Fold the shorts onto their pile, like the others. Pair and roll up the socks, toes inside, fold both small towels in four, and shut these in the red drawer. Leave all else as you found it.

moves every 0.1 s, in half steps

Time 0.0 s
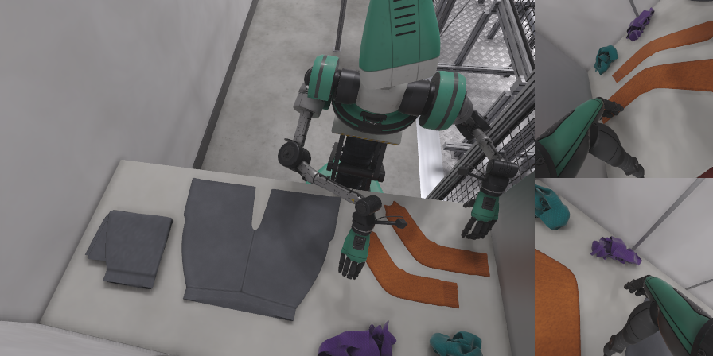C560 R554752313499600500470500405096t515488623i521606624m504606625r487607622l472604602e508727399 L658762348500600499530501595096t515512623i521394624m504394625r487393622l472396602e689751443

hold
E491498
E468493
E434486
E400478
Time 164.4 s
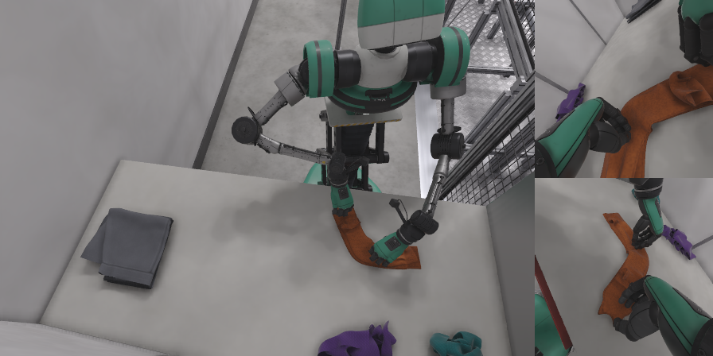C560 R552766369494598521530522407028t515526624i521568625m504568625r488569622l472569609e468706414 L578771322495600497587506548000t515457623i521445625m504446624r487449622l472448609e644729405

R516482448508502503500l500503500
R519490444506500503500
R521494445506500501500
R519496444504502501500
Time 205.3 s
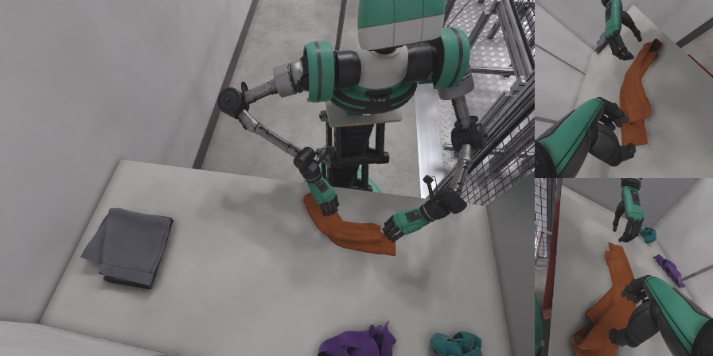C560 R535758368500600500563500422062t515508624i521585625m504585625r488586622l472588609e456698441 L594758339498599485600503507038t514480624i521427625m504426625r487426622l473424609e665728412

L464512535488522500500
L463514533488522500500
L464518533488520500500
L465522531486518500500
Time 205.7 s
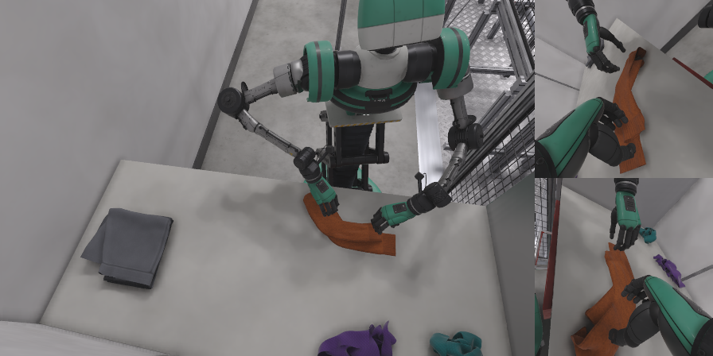C560 R535758368500600500563500422062t515508624i521585625m504585625r488586622l472588609e456698441 L586761346495597476600503492038t514480624i521427625m504426625r487426622l473424609e664731415

L467526529486516498500
L470526524488514498500
L475524518490512498500
L482520513492510499500
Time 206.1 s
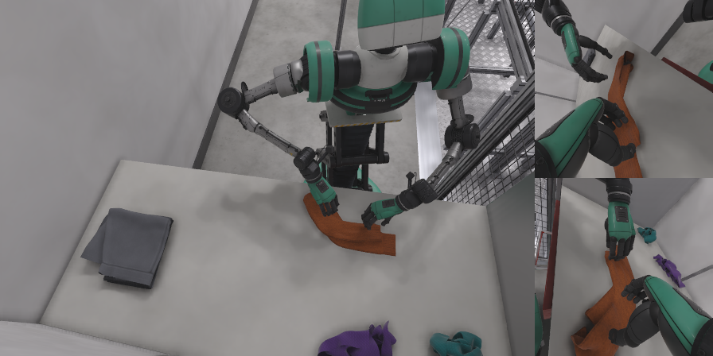C560 R535758369500600500563500422062t515508624i521585625m504585625r488586622l472588609e456698441 L580767350494595468598500482038t514480624i521427625m504426625r487426622l473424609e663733418

L488514510494506499500
L493506505
hold
hold
hold
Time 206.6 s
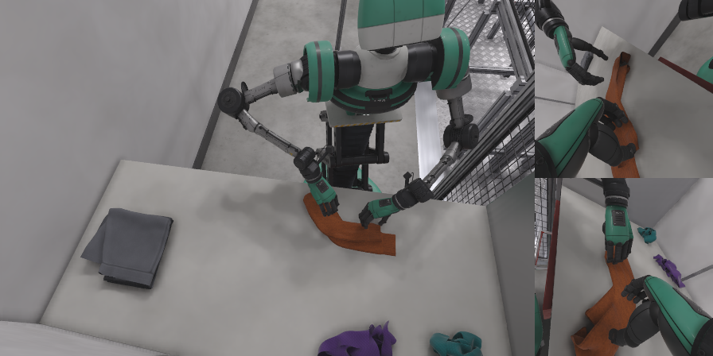C560 R535758368500600500563500422062t515508624i521585625m504585625r488586622l472588609e456698441 L579768351494594467598500480038t514480624i521427625m504426625r487426622l473424609e662734419

L496504497502502502500
L495508495501502506500
L493510493501502506500
L493510493501502506500
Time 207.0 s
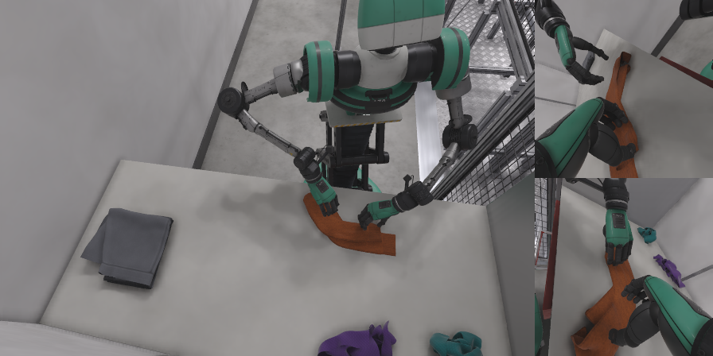C560 R535758369500600500563500422062t515508624i521585625m504585625r488586622l472588609e456698441 L578770350490594468598503479038t514480624i521427625m504426625r487426622l473424609e662734419

L491508495
L495508495499502504500
L496504497
hold
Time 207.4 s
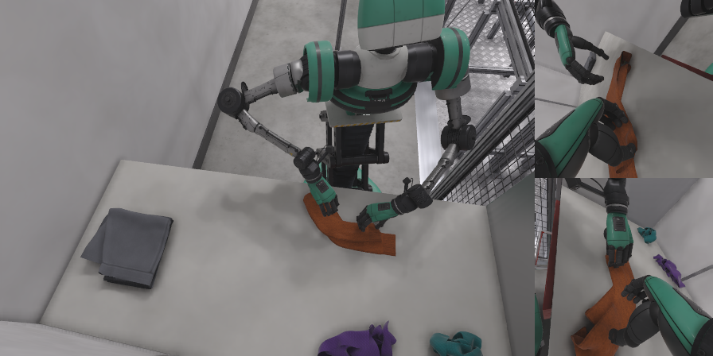C560 R535758368500600500563500422062t515508624i521585625m504585625r488586622l472588609e456698441 L577771349488594468597505478038t514480624i521427625m504426625r487426622l473424609e660735418

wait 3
L500502500
L500504498
L500506498
L500506498
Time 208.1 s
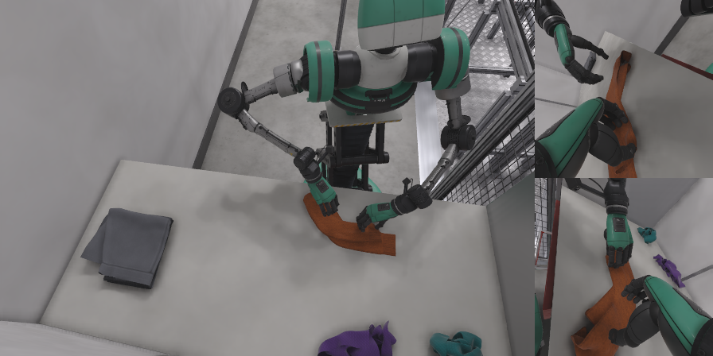C560 R535758369500600500563500422062t515508624i521585625m504585625r488586622l472588609e456698441 L577771349488594467597505478038t514480624i521427625m504426625r487426622l473424609e660735418

hold
L500504500t502500500
Lt502500501
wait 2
Lt501495500i500504500m500504500r500505500l500504500
Lt501494500
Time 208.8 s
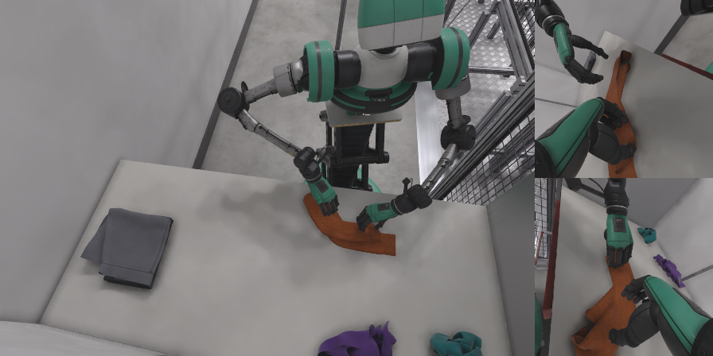C560 R535758369500600500563500422062t515508624i521585625m504585625r488586622l472588609e456698441 L577771349488594467597505478034t514478625i521429625m504428625r487429622l473426610e660735418

Lm500504501r500505500l500504500
Lt502495500i500504500m500504500r500505500l500504500
Lt502495500i500504500m500505500r500505500l500505500
L500506500t502495500i500504500m500505500r500505500l500505500
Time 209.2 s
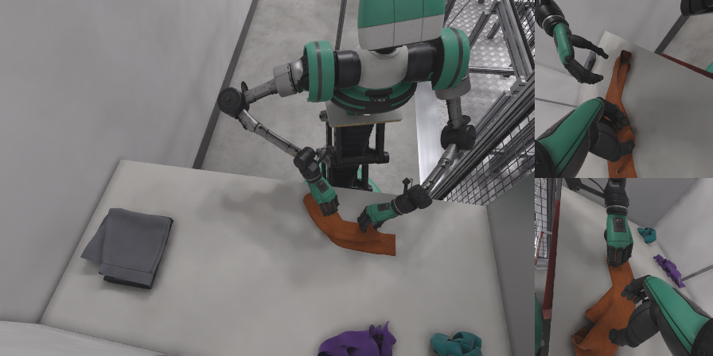C560 R535758369500600500563500422062t515508624i521585625m504585625r488586622l472588609e456698441 L577771349488594467597505478024t513472625i521433625m504434625r487435622l472432610e660735418

Lt502495500i500504500m500505500r500505500l500506500
Lt502495500i500504500m500505500r500505500l500506500
Lt502495500i500505500m500505500r500505500l500506500
Lt501495500i500505500m500505500r500505500l500506500
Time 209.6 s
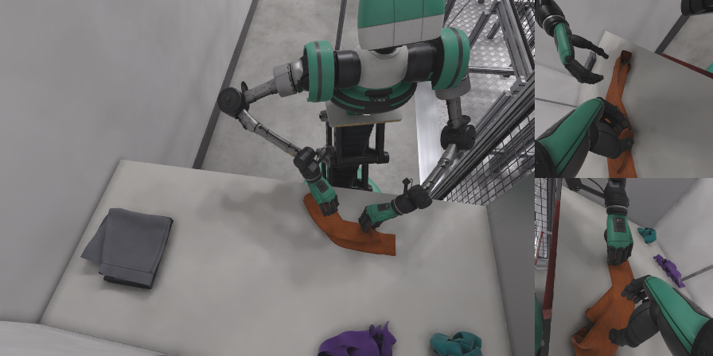C560 R535758369500600500563500422062t515508624i521585625m504585625r488586622l472588609e456698441 L576771349487594467597505478015t514468624i521436625m504439625r487440622l472438610e660735418

Lt501495500i500505500m500505500r500505500l500506500
Lt501495500i501505500m500505500r500505500l500506500
Lt501495500i501506500m500505500r500505500l500506500
L502506500t501495500i500506500m500505500r500505500l500506500
